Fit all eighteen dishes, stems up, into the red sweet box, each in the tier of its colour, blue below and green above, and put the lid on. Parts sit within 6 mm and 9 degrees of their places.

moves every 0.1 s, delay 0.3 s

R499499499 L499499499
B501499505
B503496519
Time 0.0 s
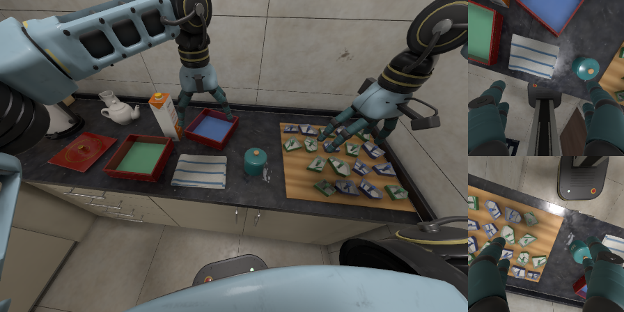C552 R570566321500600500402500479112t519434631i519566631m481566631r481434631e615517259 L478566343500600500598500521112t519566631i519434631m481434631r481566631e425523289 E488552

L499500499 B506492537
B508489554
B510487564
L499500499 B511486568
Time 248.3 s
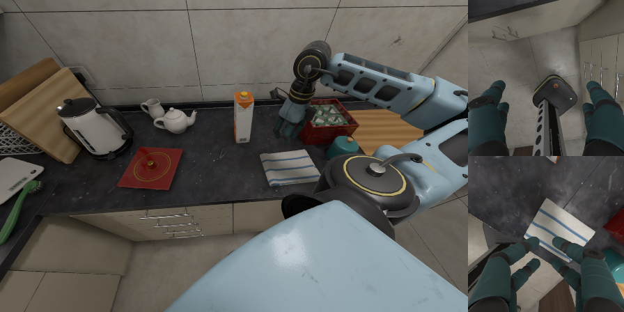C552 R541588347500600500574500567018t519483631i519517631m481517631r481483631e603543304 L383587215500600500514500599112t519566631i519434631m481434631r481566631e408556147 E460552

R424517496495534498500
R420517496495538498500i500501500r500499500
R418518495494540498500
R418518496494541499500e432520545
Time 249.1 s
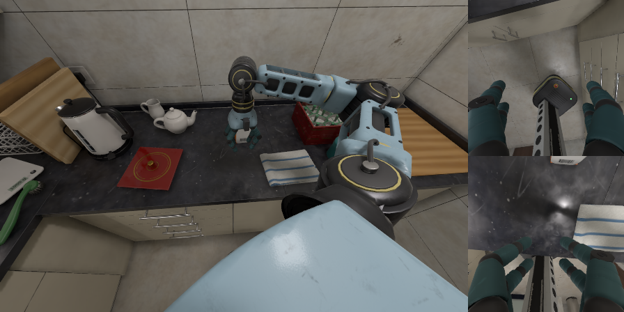C552 R499597345502599488600499509039t519472631i519528631m481528631r481472631e569554339 L383587215500600500514500599112t519566631i519434631m481434631r481566631e408556146 E460552

R420517500494542503500
R421517501495542504500
R421518501495541505500
R422518502496541506500
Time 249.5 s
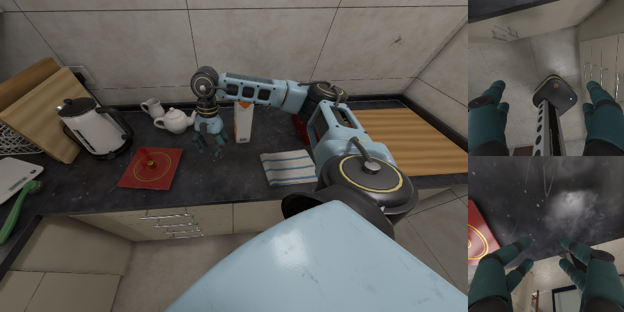C552 R472603344494598482593499463039t519472631i519528631m481528631r481472631e548559344 L383587215500600500514500599112t519566631i519434631m481434631r481566631e409556146 E460552

R423518502497541506500
R424517503498541507500
R425517503498540507500
R428517503499536507500
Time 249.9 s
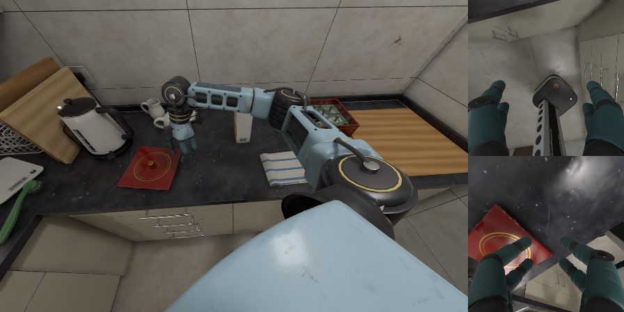C552 R445609345481596481566498425039t519472631i519528631m481528631r481472631e528563342 L383587215500600500514500599112t519566631i519434631m481434631r481566631e409556146 E460552

R440514502500526505500
R455510501501516504500
R474505501501508503500
R489502502501504502500
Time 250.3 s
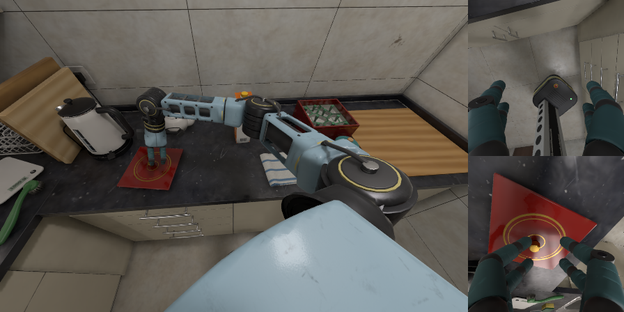C552 R423614346470595488533499406039t519472631i519528631m481528631r481472631e514564338 L383587215500600500514500599112t519566631i519434631m481434631r481566631e409556146 E460552

R498500502
hold
hold
hold
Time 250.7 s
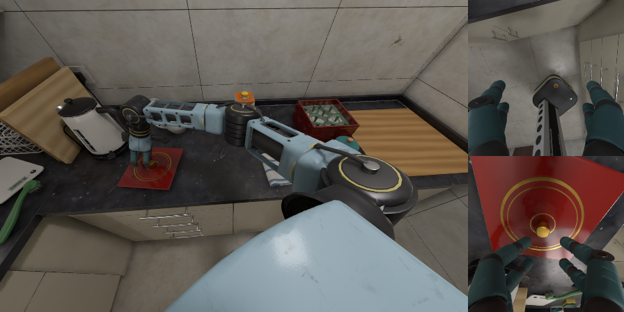C552 R411617346466594493519499402039t519472631i519528631m481528631r481472631e504564332 L383587215500600500514500599112t519566631i519434631m481434631r481566631e409556146 E460552

hold
hold
R502499501
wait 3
R500506501
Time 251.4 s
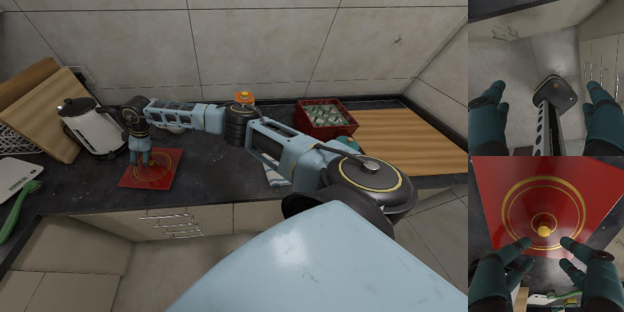C552 R411617346466594494519500402039t519472631i519528631m481528631r481472631e504564332 L383587215500600500514500599112t519566631i519434631m481434631r481566631e409556146 E460552

R498514502
R498521502
R499522501
R501516500
